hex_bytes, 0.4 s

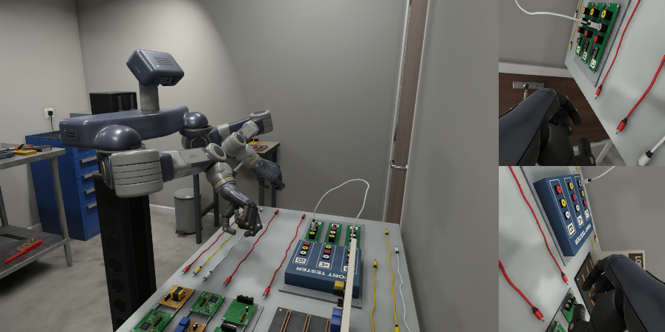R -28 397 771, -15 82 -55, 97 3 -22, 10, tips 17 29 107, 17 65 108, 7 43 74, -10 40 66, -22 39 60. L 87 402 1174, 23 82 52, -90 -4 44, 10, tips 17 -29 106, 17 -65 108, 6 -43 74, -10 -40 66, -22 -39 60. Base. Camera 508, 0 26 97, 100 0 0

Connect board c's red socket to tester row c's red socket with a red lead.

84B3AEA4E85E66D8F4E55800800800800800800800800800800800800800800800847B33A177A168670FE58800800800800800800800800800800800800800800800800800800
